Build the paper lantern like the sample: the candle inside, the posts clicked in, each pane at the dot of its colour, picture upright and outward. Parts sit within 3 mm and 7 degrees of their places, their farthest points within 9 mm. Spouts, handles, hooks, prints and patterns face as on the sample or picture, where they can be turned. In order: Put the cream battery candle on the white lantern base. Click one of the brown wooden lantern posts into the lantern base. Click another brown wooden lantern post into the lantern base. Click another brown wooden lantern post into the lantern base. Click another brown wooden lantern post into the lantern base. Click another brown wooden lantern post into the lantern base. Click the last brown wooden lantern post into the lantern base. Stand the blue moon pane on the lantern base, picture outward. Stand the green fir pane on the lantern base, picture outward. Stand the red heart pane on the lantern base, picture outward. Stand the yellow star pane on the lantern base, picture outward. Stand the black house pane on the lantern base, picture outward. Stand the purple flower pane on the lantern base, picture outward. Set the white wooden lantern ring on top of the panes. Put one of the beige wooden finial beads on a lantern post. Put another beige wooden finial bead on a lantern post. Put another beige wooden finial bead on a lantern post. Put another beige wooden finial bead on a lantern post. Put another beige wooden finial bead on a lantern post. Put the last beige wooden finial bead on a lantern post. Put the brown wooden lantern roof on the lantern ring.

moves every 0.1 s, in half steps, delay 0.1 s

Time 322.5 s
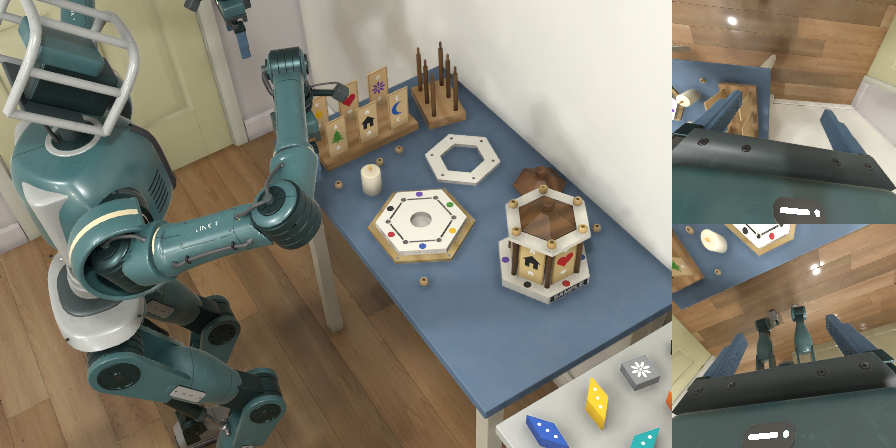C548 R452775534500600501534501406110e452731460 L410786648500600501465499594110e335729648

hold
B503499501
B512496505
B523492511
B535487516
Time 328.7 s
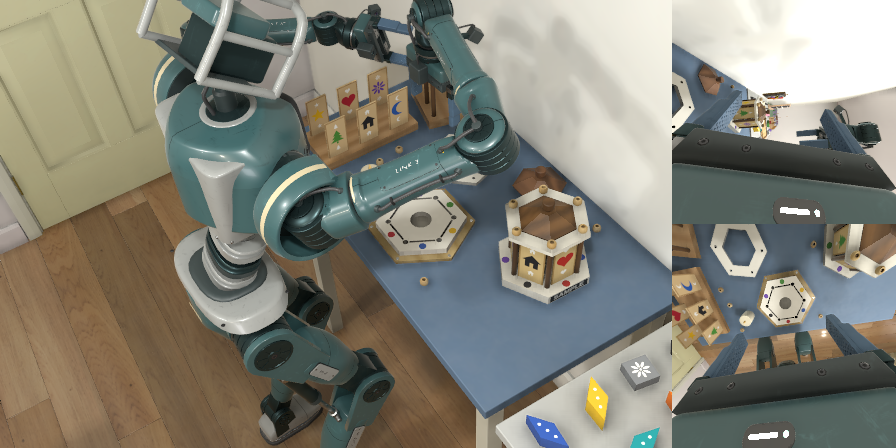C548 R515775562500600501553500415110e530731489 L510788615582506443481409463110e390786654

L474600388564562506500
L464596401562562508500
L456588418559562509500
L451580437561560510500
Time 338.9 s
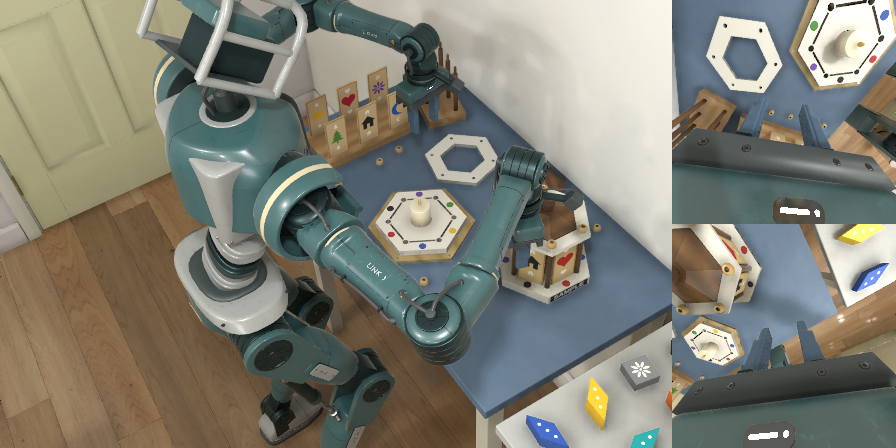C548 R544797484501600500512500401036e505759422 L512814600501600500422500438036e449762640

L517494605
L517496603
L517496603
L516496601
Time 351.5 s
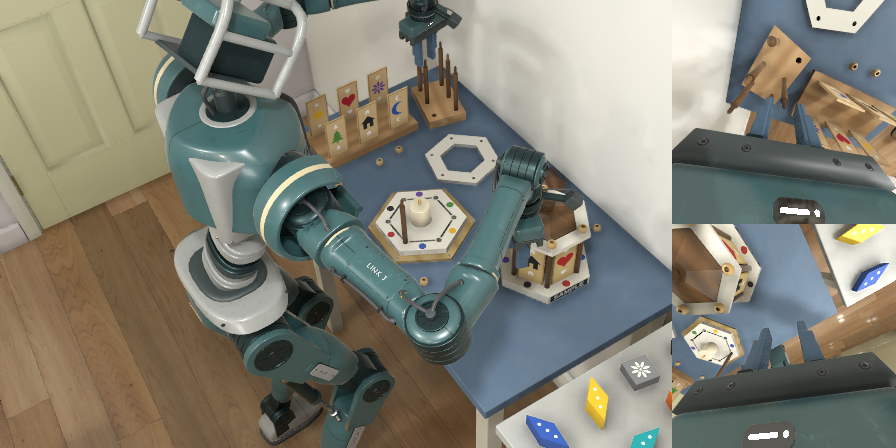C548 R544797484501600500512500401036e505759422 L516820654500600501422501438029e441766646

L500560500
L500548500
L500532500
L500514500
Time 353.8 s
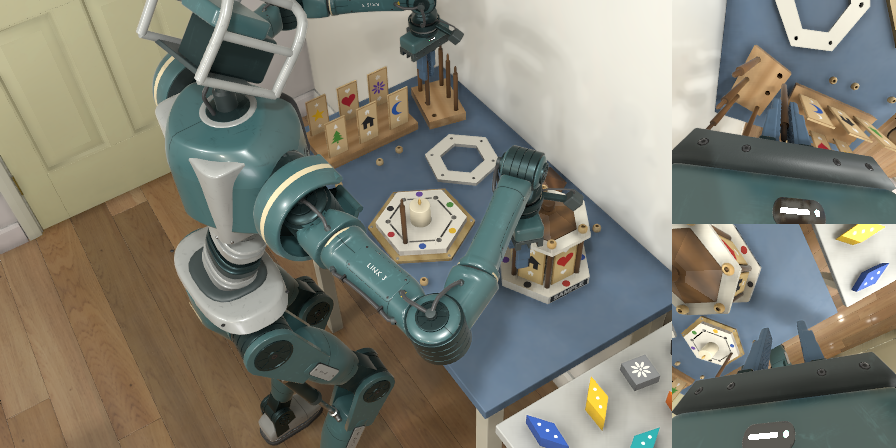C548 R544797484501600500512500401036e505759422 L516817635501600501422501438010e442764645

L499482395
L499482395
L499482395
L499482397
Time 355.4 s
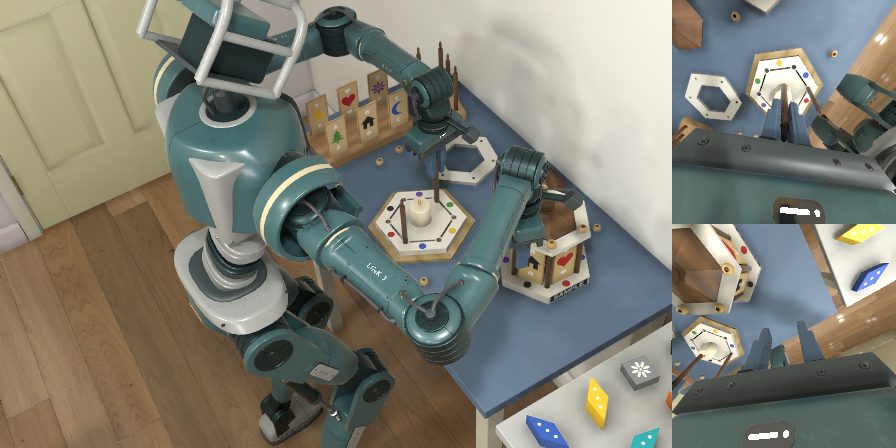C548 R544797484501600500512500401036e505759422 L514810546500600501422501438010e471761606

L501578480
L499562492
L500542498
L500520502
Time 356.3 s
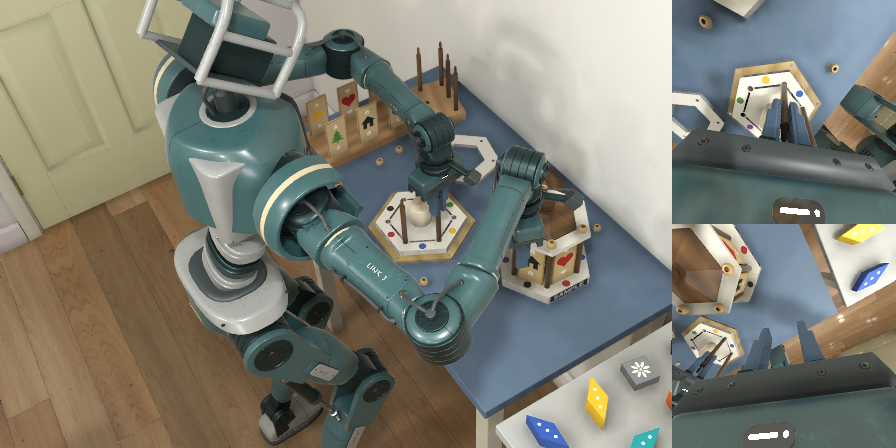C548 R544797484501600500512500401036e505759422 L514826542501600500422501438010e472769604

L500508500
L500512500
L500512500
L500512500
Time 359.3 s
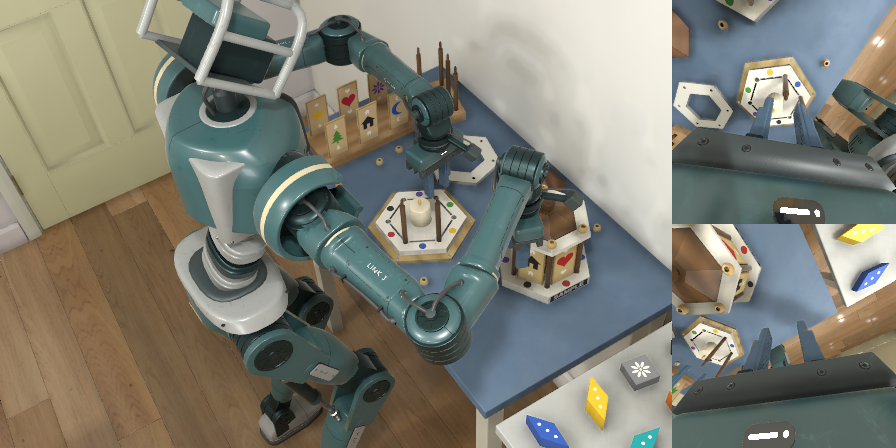C548 R544797484501600500512500401036e505759422 L514806544501600499422500437029e471757607

L498468578
L498492596
L499504605
L499510605
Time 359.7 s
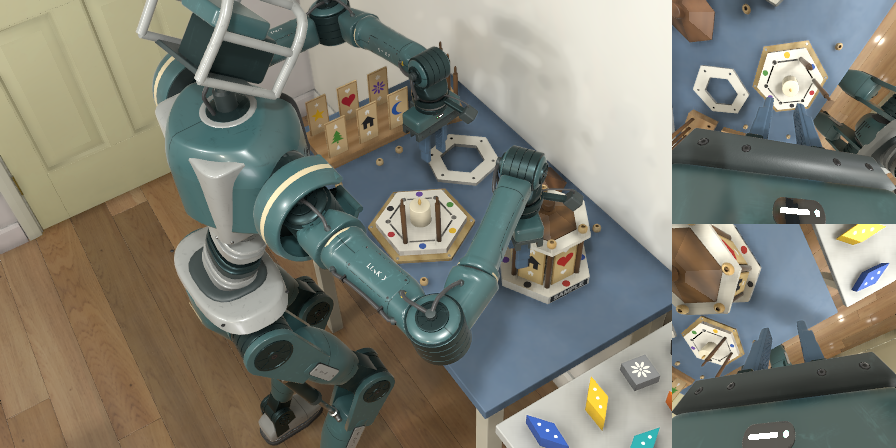C548 R544797484501600500512500401036e505759422 L514800562501600499422500437029e464756621

L499512605
L499512603
L497512602
L497512604
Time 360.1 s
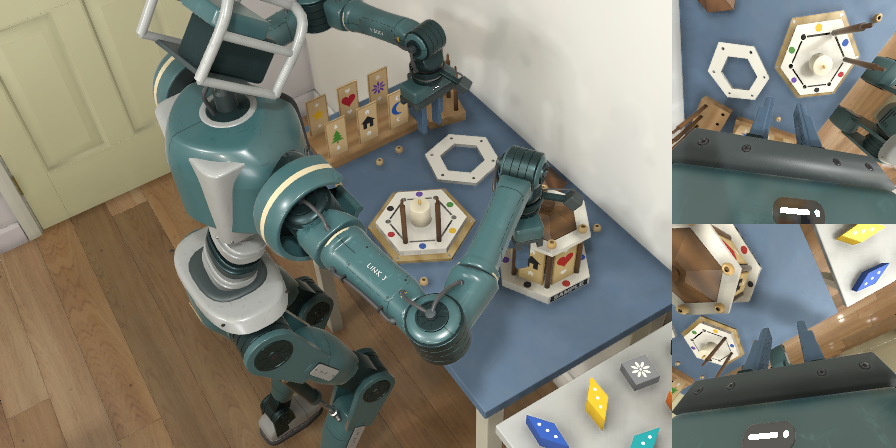C548 R544797484501600500512500401036e505759422 L514803585501600499422500438029e455758634

L499512605
L499512605
L499512605
L499512605
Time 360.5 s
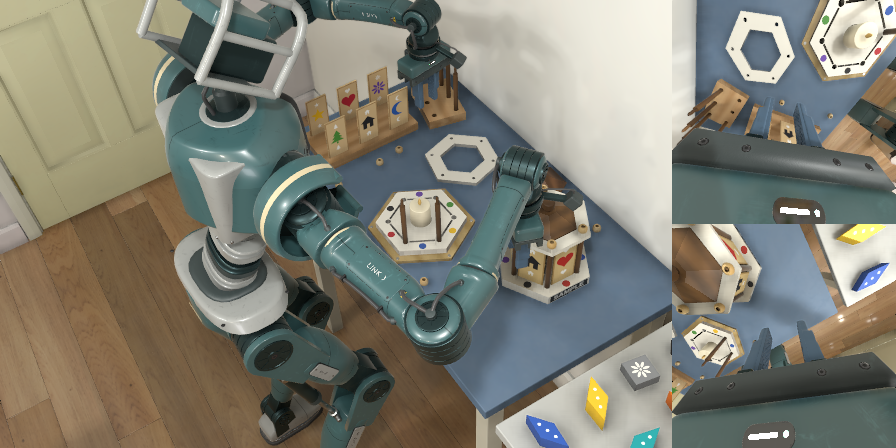C548 R544797484501600500512500401036e505759422 L513805609501600500422500438029e445760643

L499510603
L499510603
L499510605
L499512605
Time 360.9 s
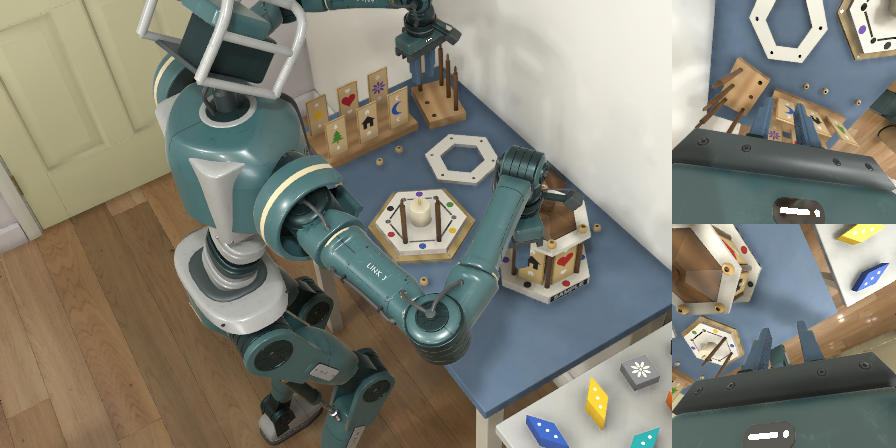C548 R544797484501600500512500401036e505759422 L513808632500600500422500438029e439760647

L499512605
L497510602
L498510595502500500500
L499510585
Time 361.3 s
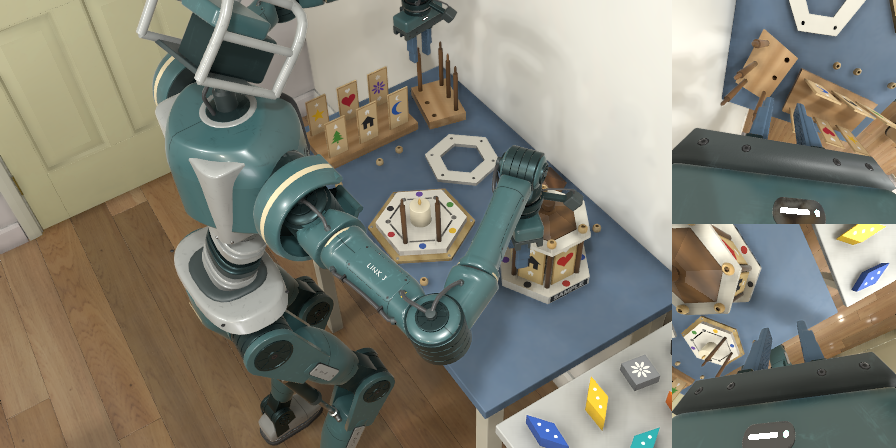C548 R544797484501600500512500401036e505759422 L513810655500600500422500437029e438761648

L500506563
L501504540
L502500518
hold
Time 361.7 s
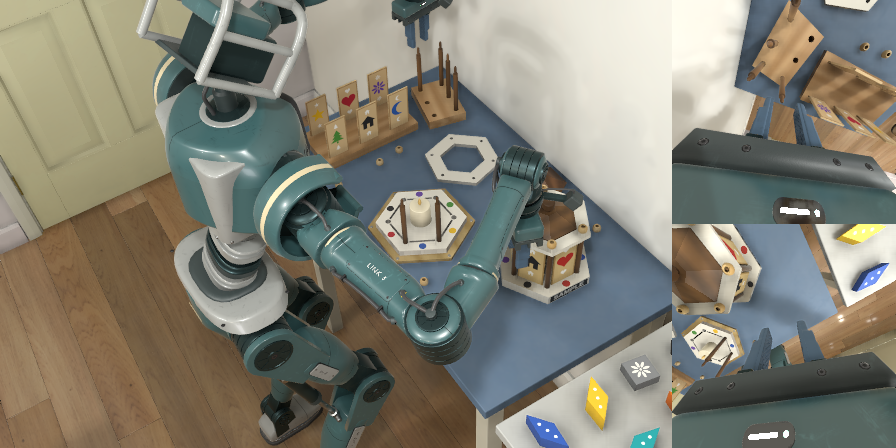C548 R544797484501600500512500401036e505759422 L513811667500600500422500438029e441761646

L500500500
hold
L498502500
L498512498
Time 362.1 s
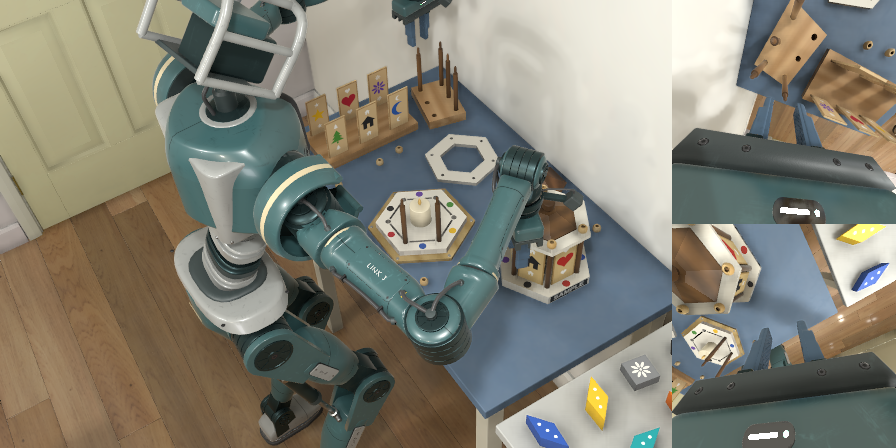C548 R544797484501600500512500401036e505759422 L513811667500600500422500438029e440761646

L500528498
L500546498
L500558498
L500564500
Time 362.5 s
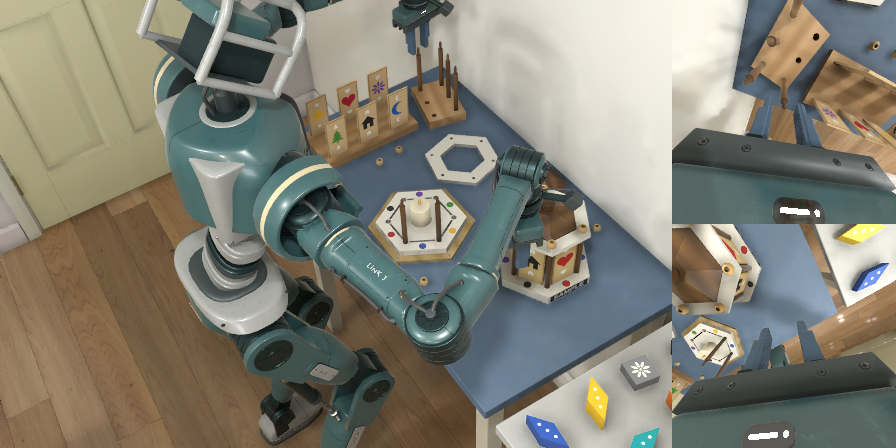C548 R544797484501600500512500401036e505759422 L513821666500600501422500438029e440765646

L500560500
L500546500
L500530500
L500516500
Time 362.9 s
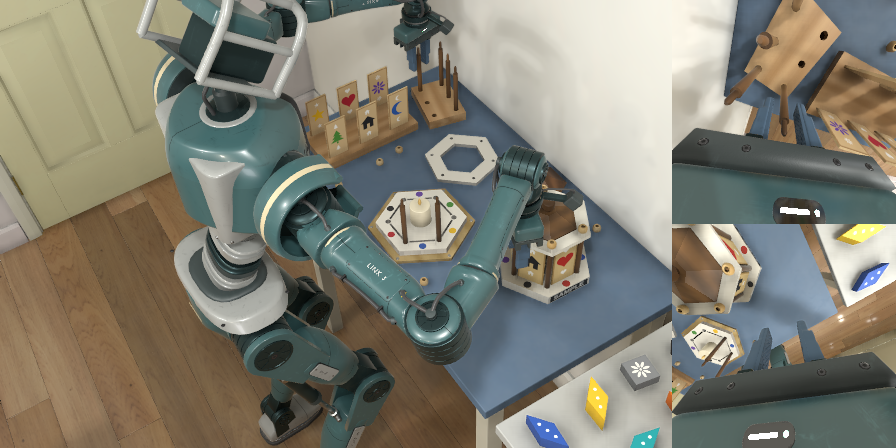C548 R544797484501600500512500401036e505759422 L513831667500600500422500438029e441770646

hold
hold
L500500500500500500471
hold
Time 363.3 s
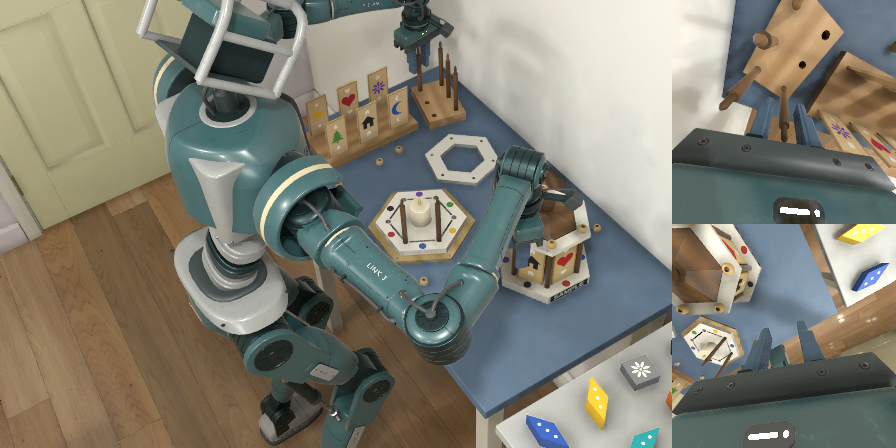C548 R544797484501600500512500401036e505759422 L513832667500600501422500438029e441770645

hold
hold
hold
hold
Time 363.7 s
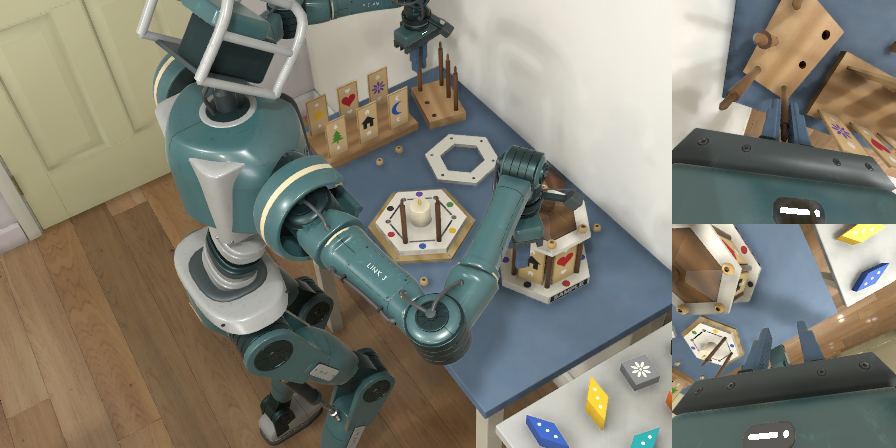C548 R544797484501600500512500401036e505759422 L513832667500600501422500438010e441770645

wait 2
L500482500
L500462500
L500438500
L500418500
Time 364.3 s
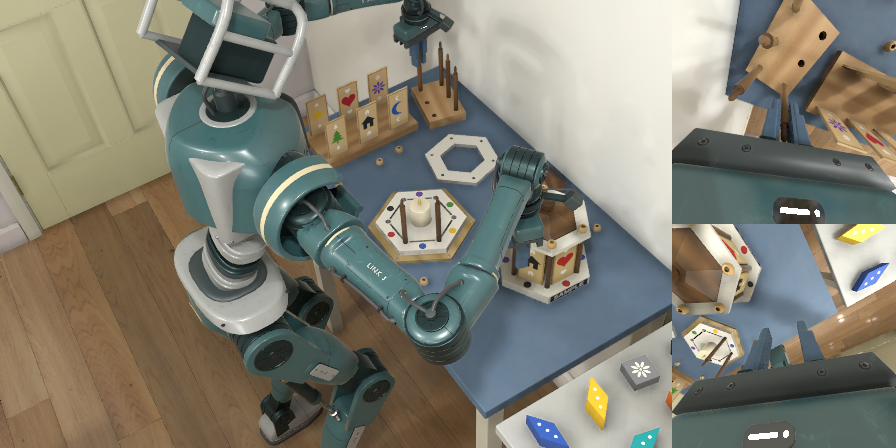C548 R544797484501600500512500401036e505759422 L513826667500600501422500438010e440768646

L500402498
L497398492
L493404475
L491416457
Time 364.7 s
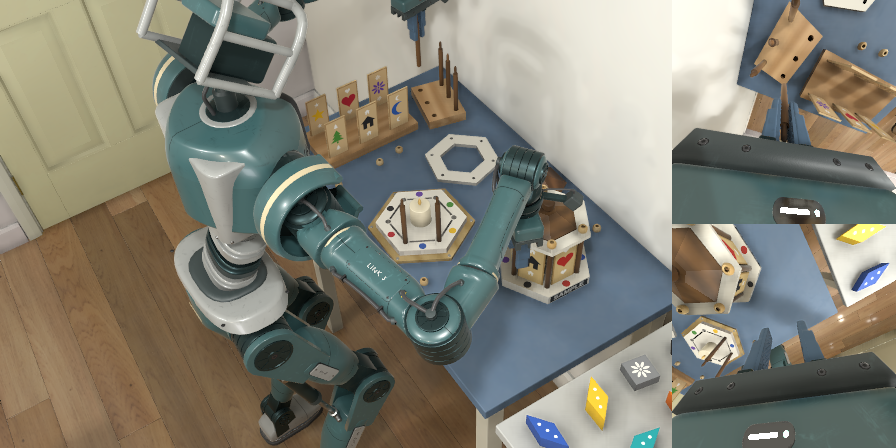C548 R544797484501600500512500401036e505759422 L512803664500600501422501437010e439757647

L486440432
L478466415
L476492404
L476510398
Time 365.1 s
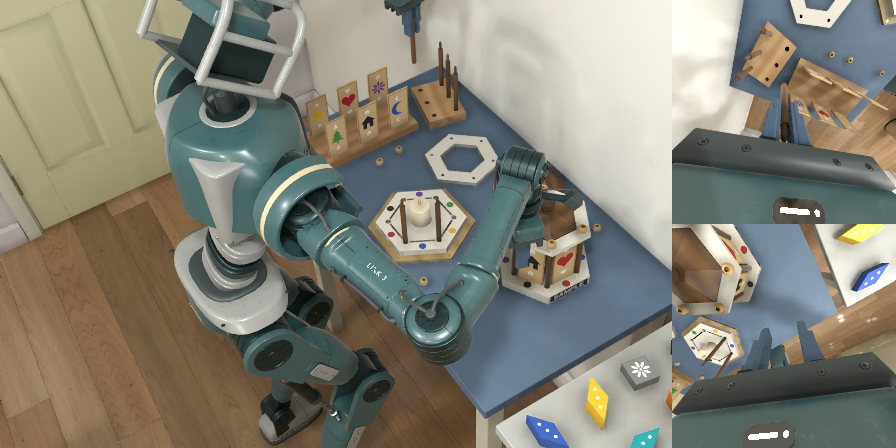C548 R544797484501600500512500401036e505759422 L508794646501600501422501438010e434754650

L479520397
L479520397
L477520396
L477520396
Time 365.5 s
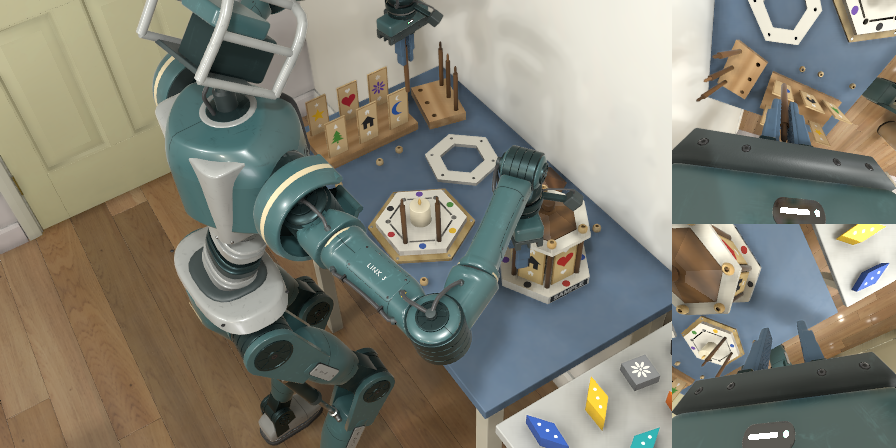C548 R544797484501600500512500401036e505759422 L503798624501600501422501437010e434757650

L477520396
L476520398
L476520398
L476518398
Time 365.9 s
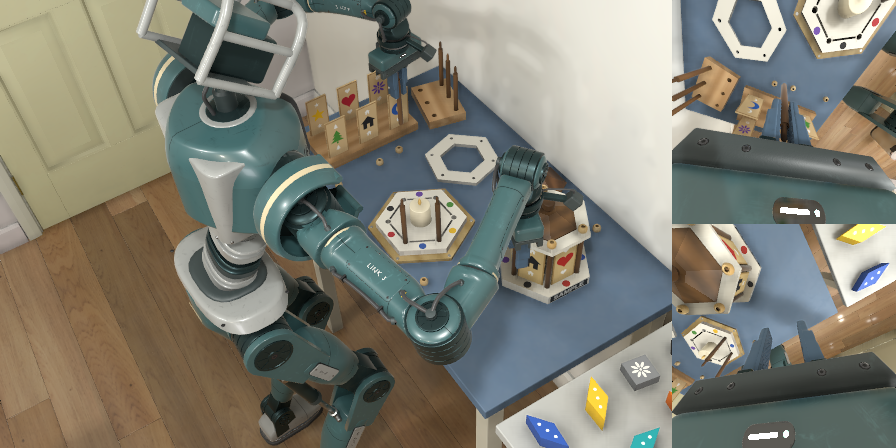C548 R544797484501600500512500401036e505759422 L497802601501600500422501437010e439759647

L476518398
L478520399
L478520399
L476520398
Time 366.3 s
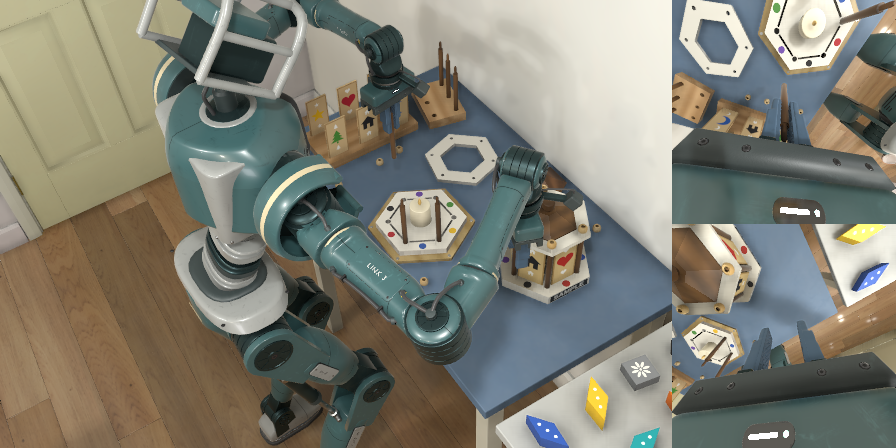C548 R544797484501600500512500401036e505759422 L493806581500600500422501437010e447760642

L478534404
L480550415
L488564438498502500500
L493570463
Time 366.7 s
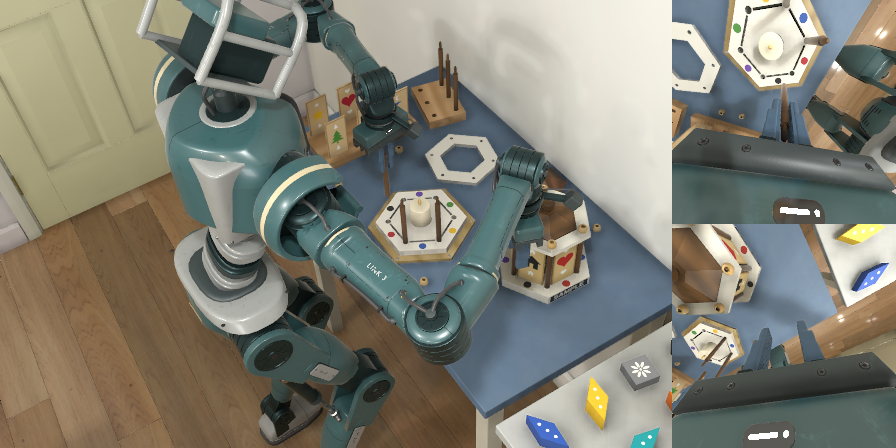C548 R544797484501600500512500401036e505759422 L488817560500600500422500438010e459766629

L496560483
L499540494
L500520500
hold
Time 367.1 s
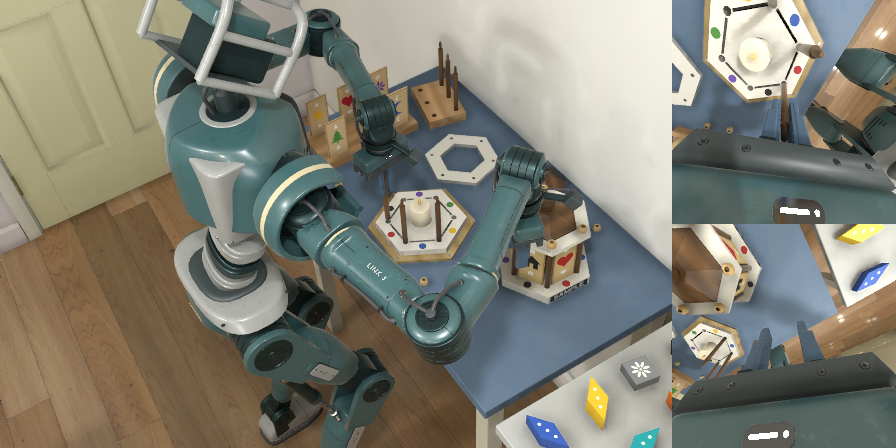C548 R544797484501600500512500401036e505759422 L487826558500600500421500438010e459771628

hold
hold
L498502500
L498506500
L500510500502498500500
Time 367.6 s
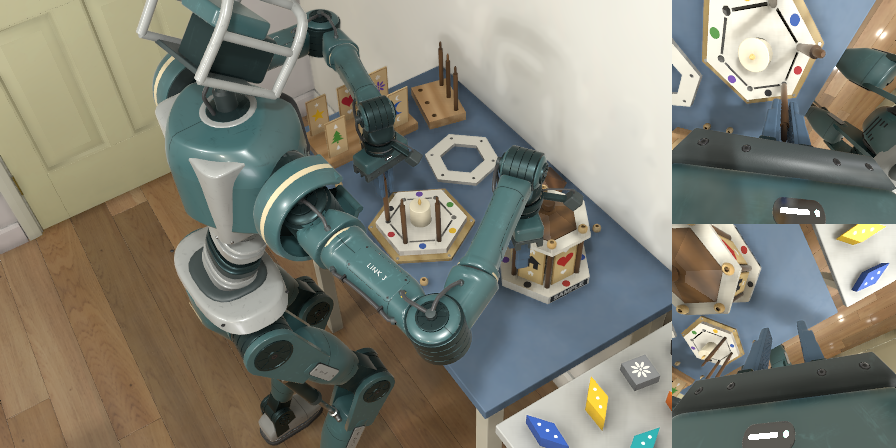C548 R544797484501600500512500401036e505759422 L487827558501600500421500438010e459772628

L500512500
L500512500
L500510500
L500512500
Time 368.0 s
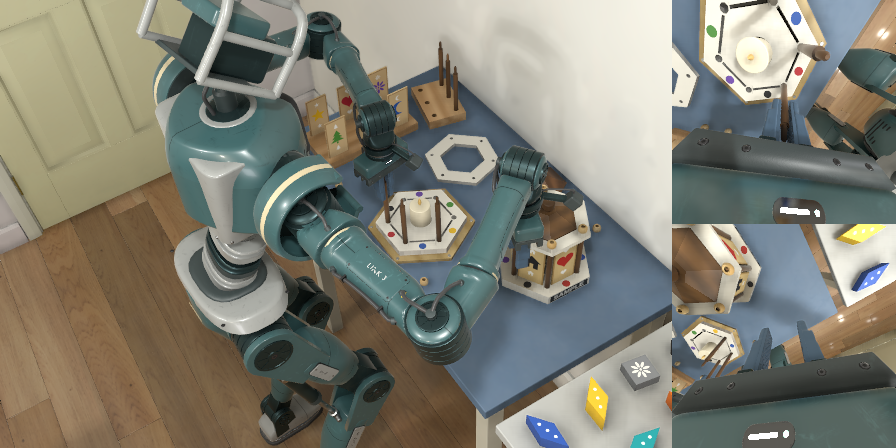C548 R544797484501600500512500401036e505759422 L487829558500600500422501437010e459773627

L500512500
L500510500
L500510500
L500512500
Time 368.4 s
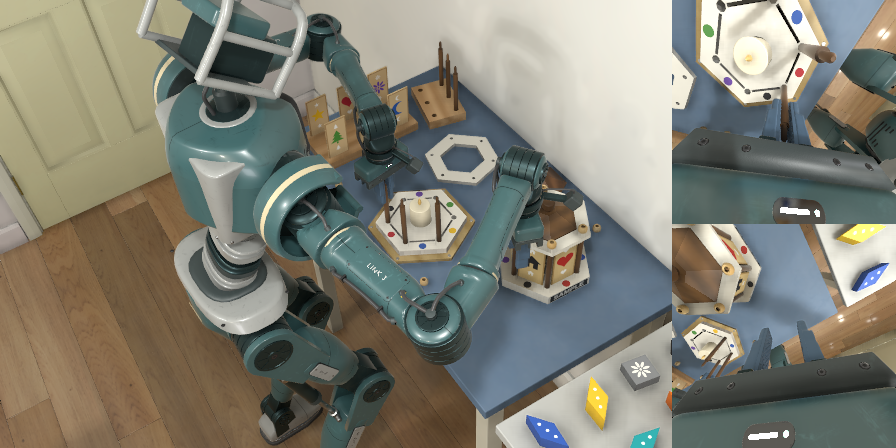C548 R544797484501600500512500401036e505759422 L487831558500600500422501437010e459774627

L500516500
L500520500
L498524500
hold
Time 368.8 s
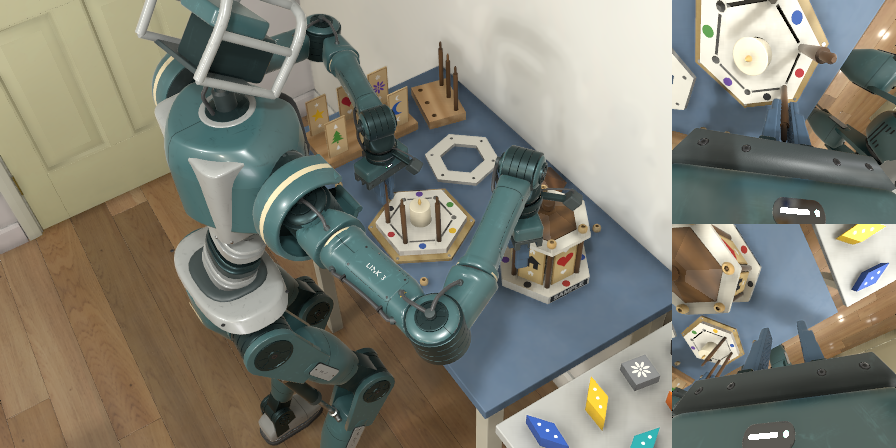C548 R544797484501600500512500401036e505759422 L487832558501600500422501438011e459774627

L498522500
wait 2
L498510502
L498500502500500500519
L498498500
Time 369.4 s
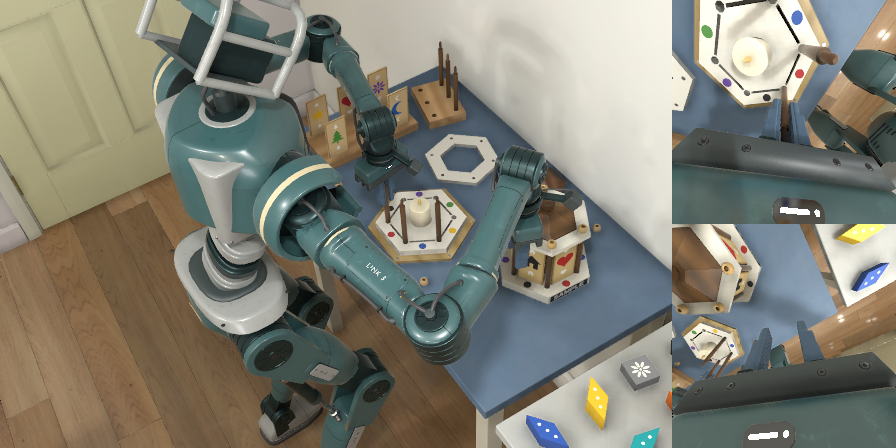C548 R544797484501600500512500401036e505759422 L487832558501600500422501438011e459775627

hold
hold
L500498500
L500484500
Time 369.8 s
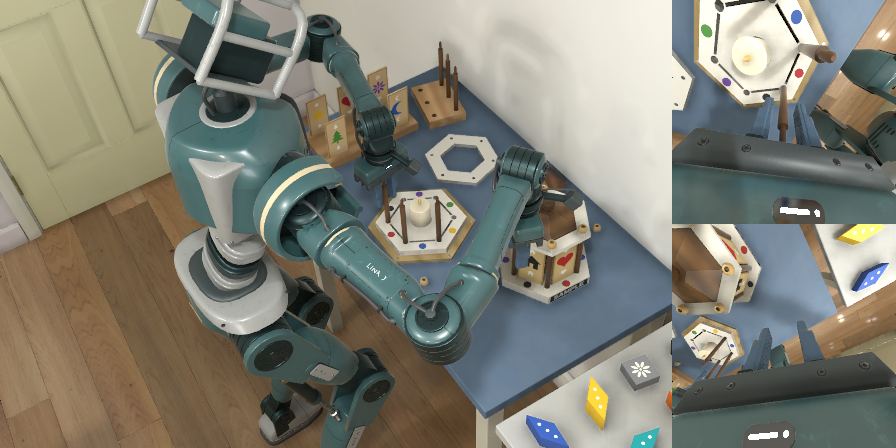C548 R544797484501600500512500401036e505759422 L487832558501600500422501437029e459774627

L500466500
L500442500
L502424502
L501412504500502502500
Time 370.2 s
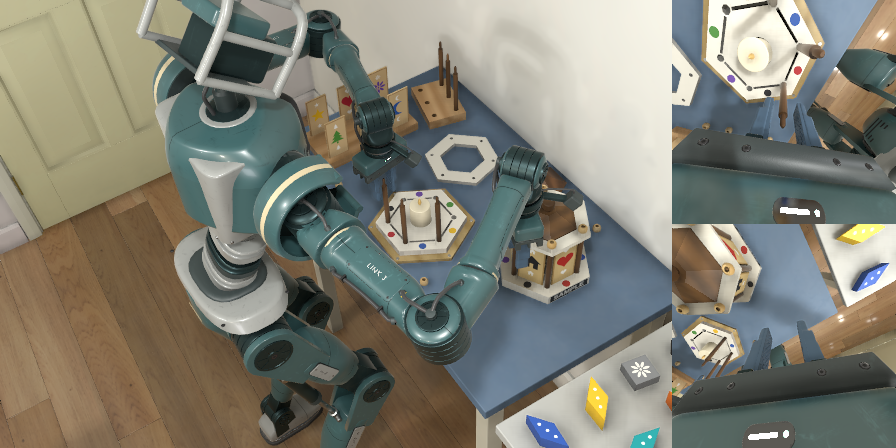C548 R544797484501600500512500401036e505759422 L487822558501600500422501438029e459768628

L505410509500504502500
L513430524502508500500
L521456543502514500500
L530482562504520502500
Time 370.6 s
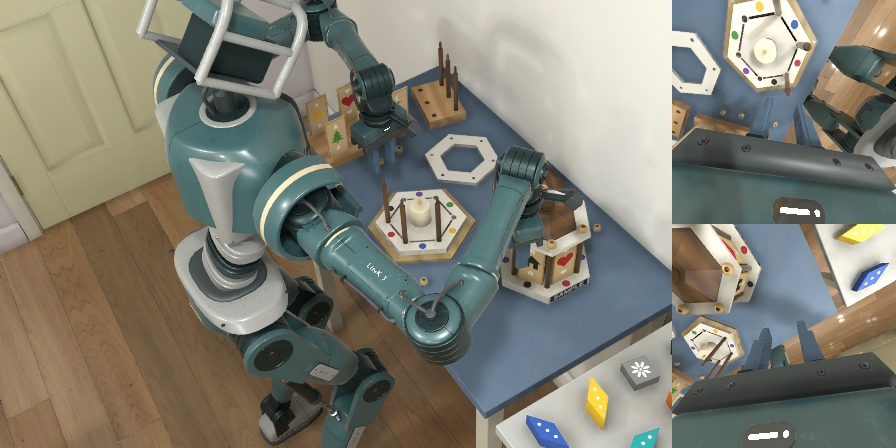C548 R544797484501600500512500401036e505759422 L489805562501600501419501441029e458760630

L541498578504526502500
L545508588504528502500
L545510592504530502500
L547508593504530502500
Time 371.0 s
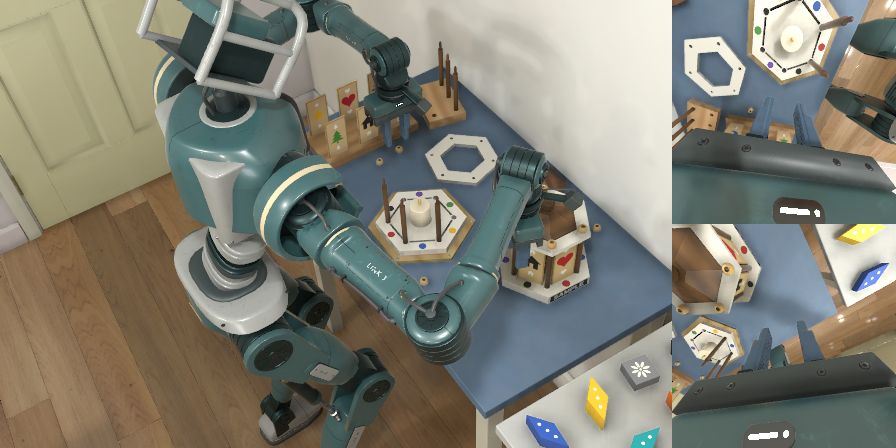C548 R544797484501600500512500401036e505759422 L498805579499600503409501458029e452760637

L549508591506530501500
L547510591506532501500
L547508591506532501500
L547508593504530500500
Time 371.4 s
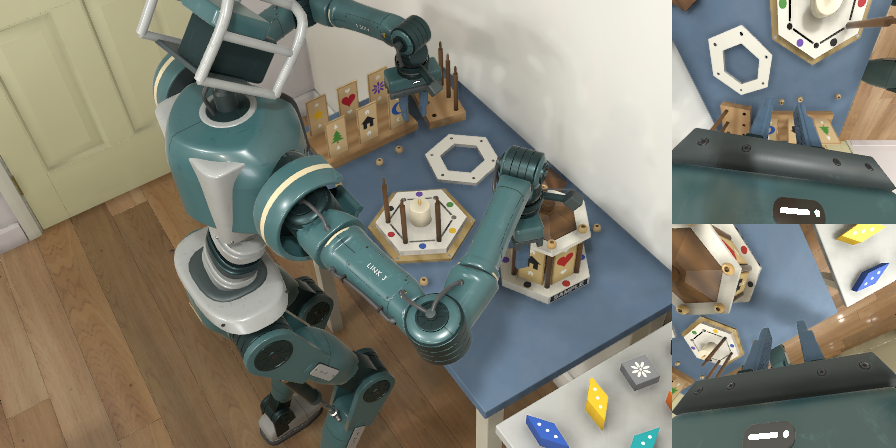C548 R544797484501600500512500401036e505759422 L509807600499600507402500480029e449760640

L549508593504530500500
L549508593506532499500
L547508591506532499500
L547508589504530499500
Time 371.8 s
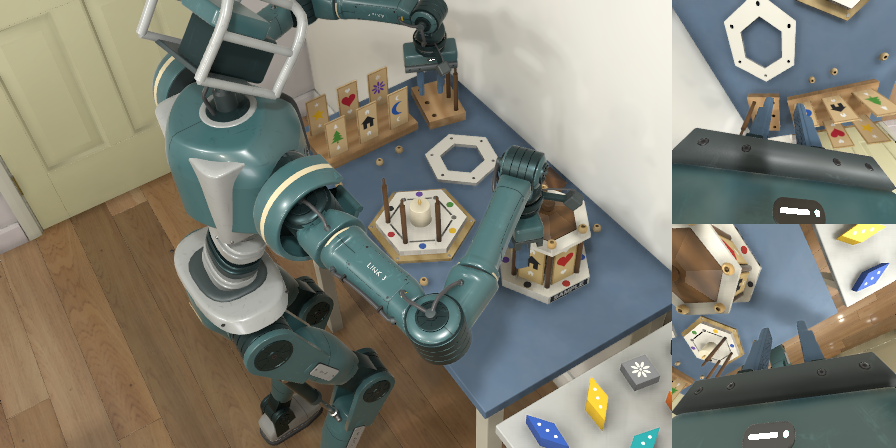C548 R544797484501600500512500401036e505759422 L519808620501599511400500503029e449759640

L549508589504530499500
L546508582506528499500
L539506571506526499500
L530504552504520499500
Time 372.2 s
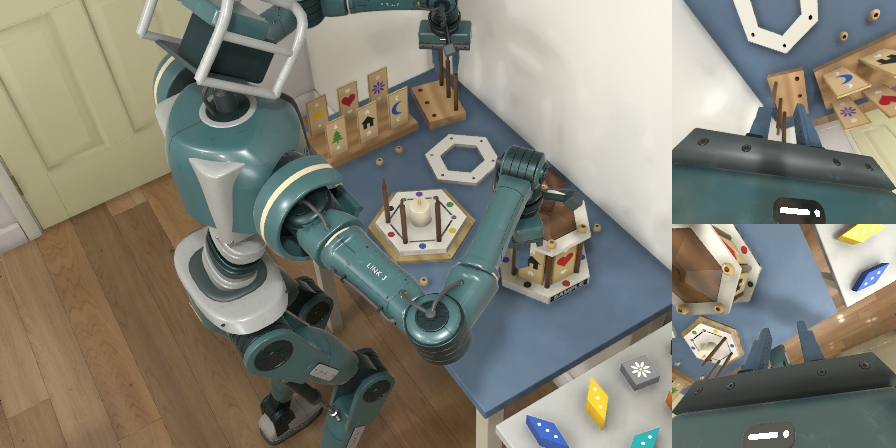C548 R544797484501600500512500401036e505759422 L529810639503599514403500524029e453759636

L520504533502512498500
L510502515
hold
hold
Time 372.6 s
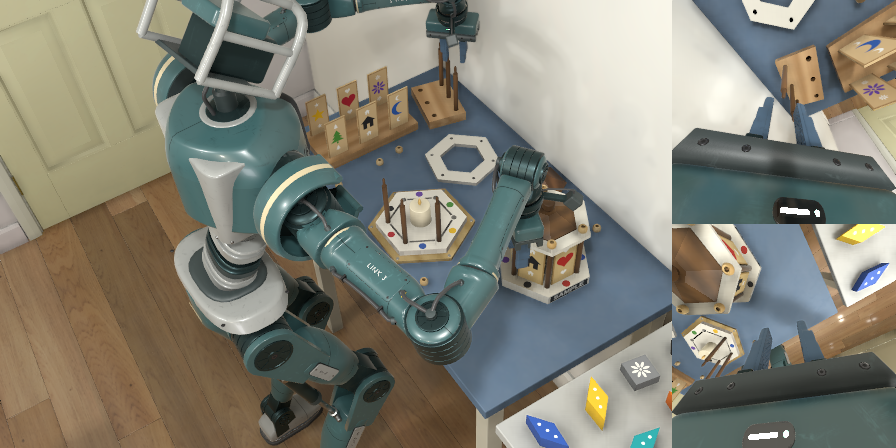C548 R544797484501600500512500401036e505759422 L533811645505599515405500532029e455759634

hold
L502512500500502500500
L504528500
L504546499
L502558500500500498500
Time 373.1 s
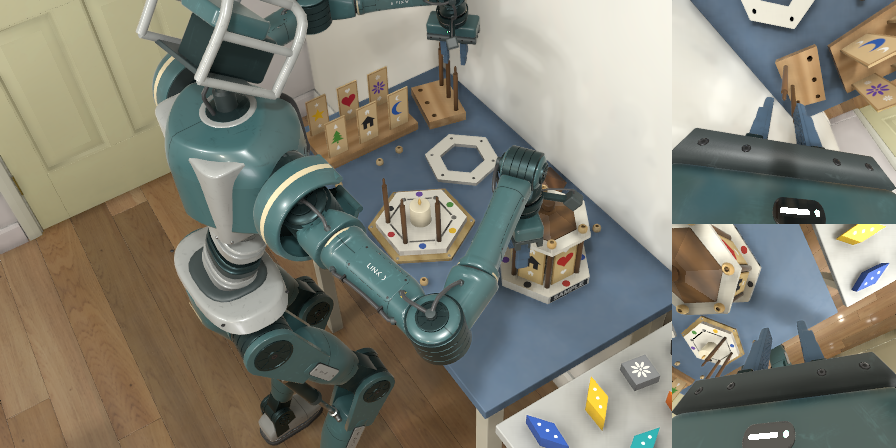C548 R544797484501600500512500401036e505759422 L533815646505599515405500533029e456762633

L500564500
L498560500
L500546500
L500530500
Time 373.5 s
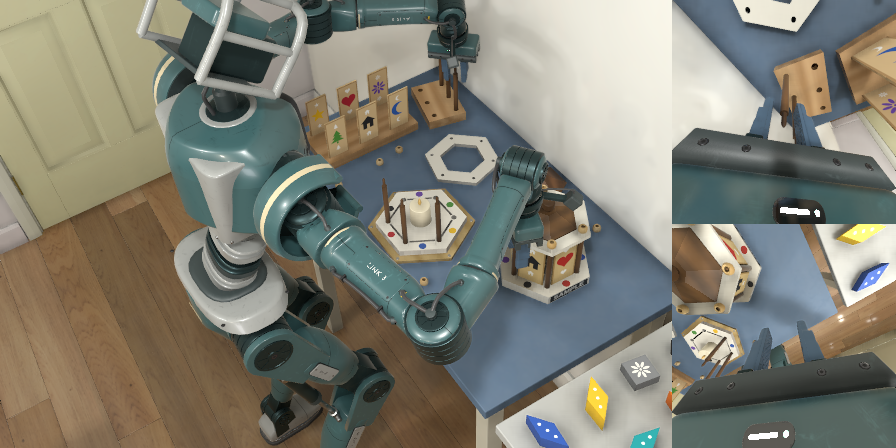C548 R544797484501600500512500401036e505759422 L533828646506599515405500533029e455768633

L500514498
hold
hold
L500500500498500500471
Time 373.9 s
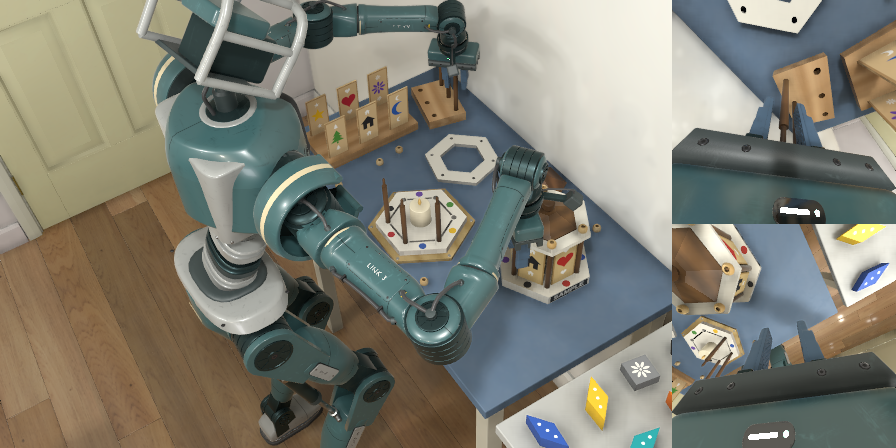C548 R544797484501600500512500401036e505759422 L533831645506599515405500533029e456769632

hold
hold
hold
hold
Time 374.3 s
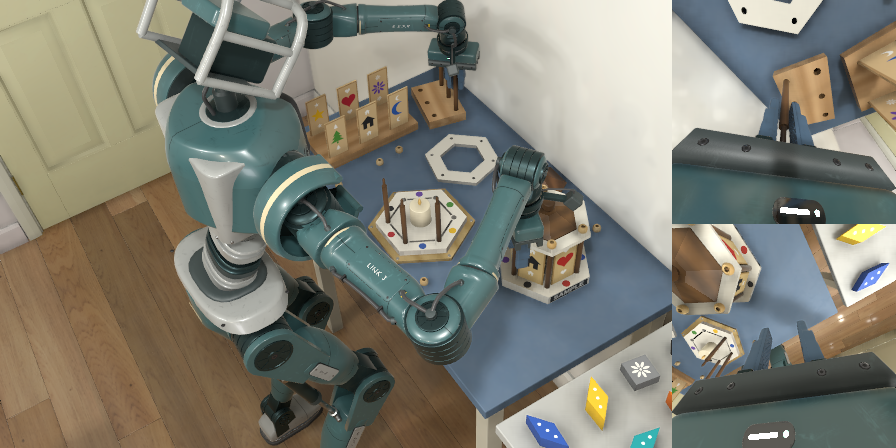C548 R544797484501600500512500401036e505759422 L533831645506599514405501533011e455769633

hold
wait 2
L500484500
L500466498
L499450492
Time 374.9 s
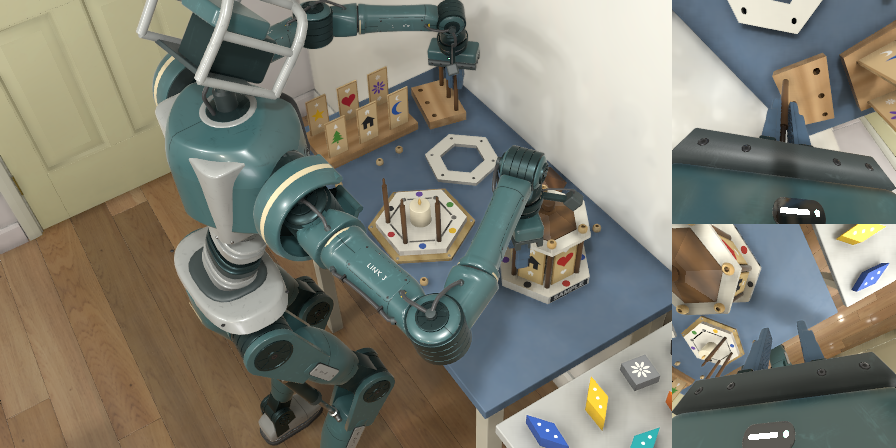C548 R544797484501600500512500401036e505759422 L533829645506599514405501533010e455767633

L499448478
L496464453
L493482429
L489494410
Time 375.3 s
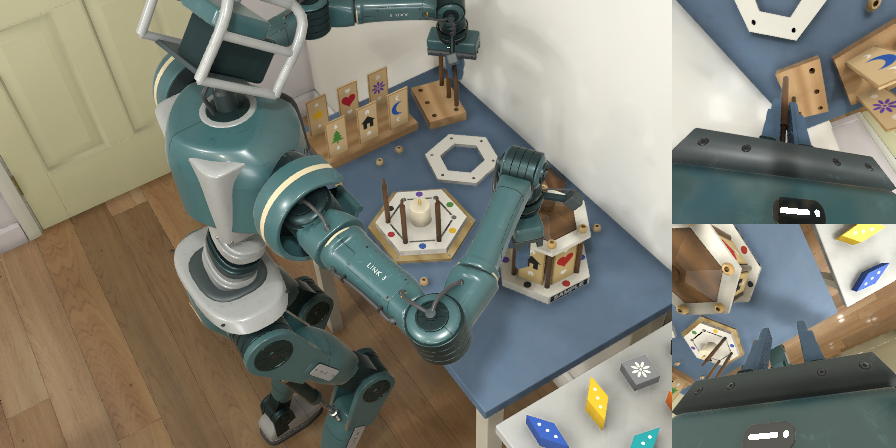C548 R544797484501600500512500401036e505759422 L533820638506599514405501533010e454764635

L488498400
L489500396500500502500
L489502394
L489502394
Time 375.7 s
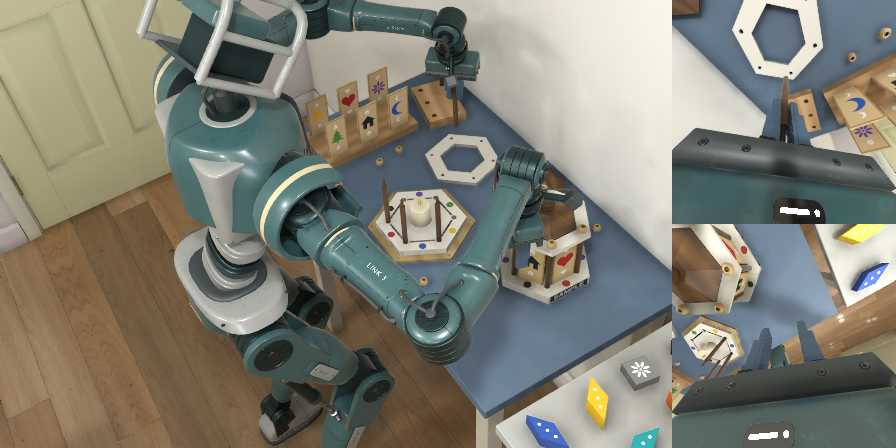C548 R544797484501600500512500401036e505759422 L530819616506599515405501533010e457764632

L489500396
L489500396
L489500394500498500500
L489500396
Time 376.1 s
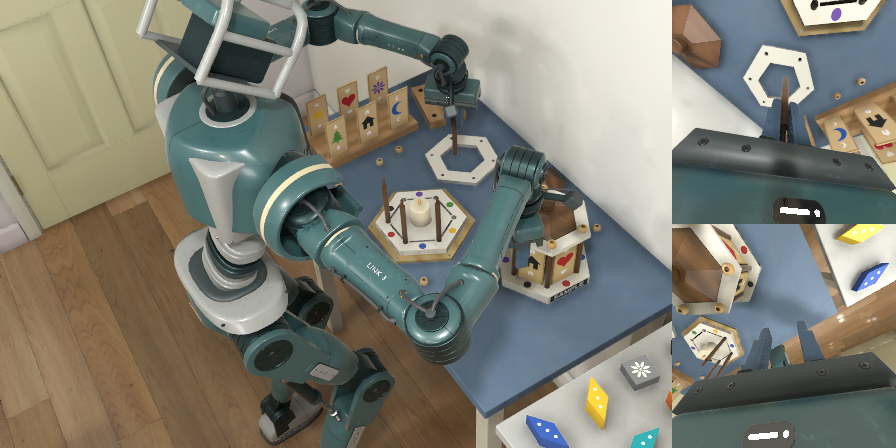C548 R544797484501600500512500401036e505759422 L527819592505599514405501532010e462764624

L489500396
L489500396
L490502400
L492510418
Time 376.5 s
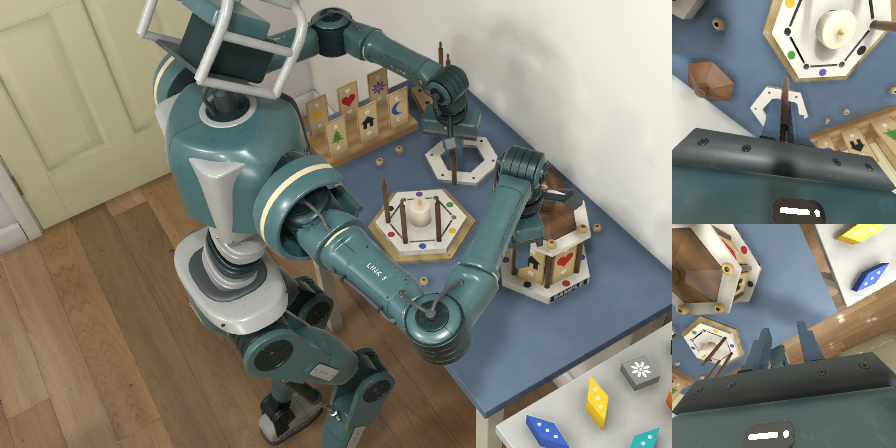C548 R544797484501600500512500401036e505759422 L525819572505599515405501532010e467764615

L494520439
L497526463
L498528484
L500518498
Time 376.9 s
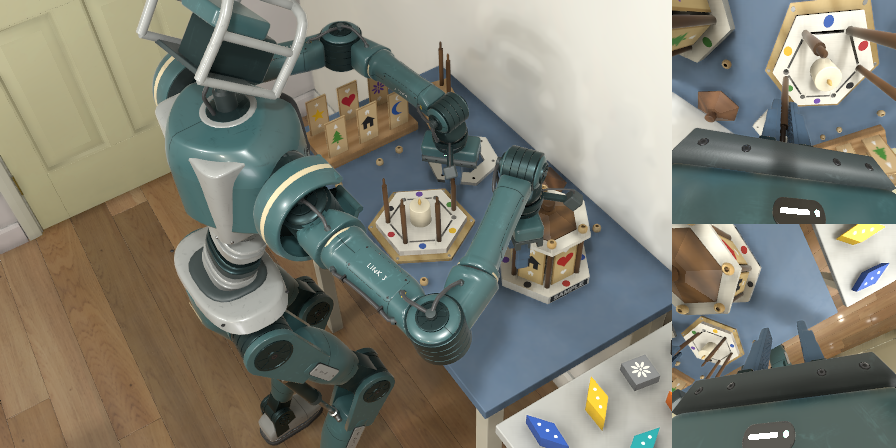C548 R544797484501600500512500401036e505759422 L524824558505599515405500532010e471767606

L500508500
hold
hold
hold
